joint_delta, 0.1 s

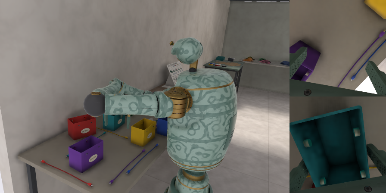R joints 65 -6 -23 53 145 137 -123, 611 -93 90, 1 1 -100, -100 -7 -1, 104. L joints 100 46 -93 123 -124 106 -28, 403 173 170, 0 0 -100, -94 -33 0, 110. Torso joints 303. Base. Camera -208 1049 688, 44 -84 -31, -88 -48 6

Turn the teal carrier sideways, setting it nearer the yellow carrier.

R501499502496500497501497 B500500500
